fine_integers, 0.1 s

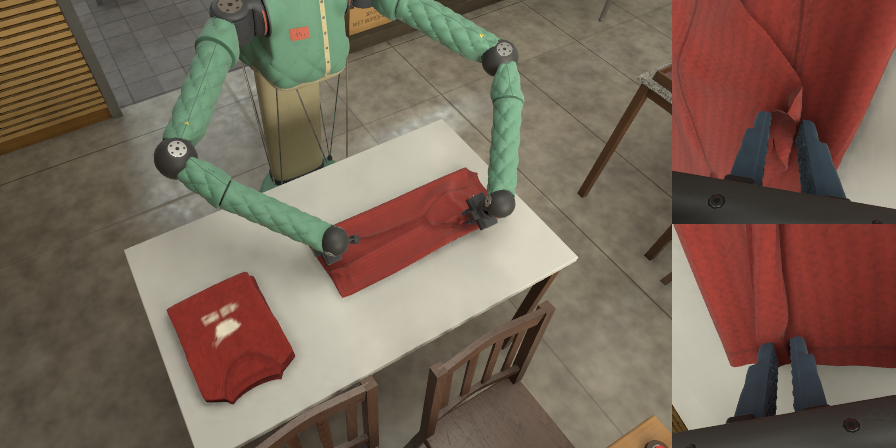R 730 -259 28, -48 -1 -88, 88 2 -48, 12. L 847 245 36, -48 -1 -88, 88 3 -48, 23. Base. Camera 1572 -616 1430, -53 26 -81, 46 89 -1
72951,-25941,2770,-19153,-19634,5022,1244,84670,24537,3571,-19141,-19770,5003,2297,0,0,0

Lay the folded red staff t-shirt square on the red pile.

73555,-25944,3015,-19204,-19683,4969,3422,85301,24523,3716,-19098,-19745,5014,3393,0,1,0
